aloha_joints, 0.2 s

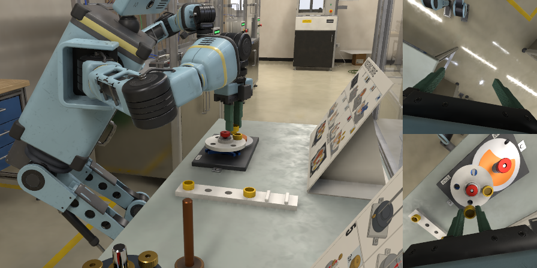R joints 117 65 -69 118 -85 105 -83, 447 -323 111, 1 0 -100, 70 72 0, 26. L joints 151 59 -95 124 -68 98 -115, 407 261 176, 0 1 -100, 0 100 1, 110. Torso joints 310. Base. Camera 310 -1318 422, 5 95 -32, 100 -5 -1
[2.627, 1.033, -1.650, 2.158, -1.188, 1.717, -1.999, 1.00, 2.049, 1.139, -1.203, 2.064, -1.483, 1.829, -1.445, 0.24, 0.310, 0.000, 0.000, 0.000]

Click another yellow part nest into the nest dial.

[2.627, 1.034, -1.650, 2.158, -1.188, 1.717, -2.000, 1.00, 2.042, 1.141, -1.203, 2.067, -1.487, 1.816, -1.442, 0.15, 0.310, 0.000, 0.000, 0.000]
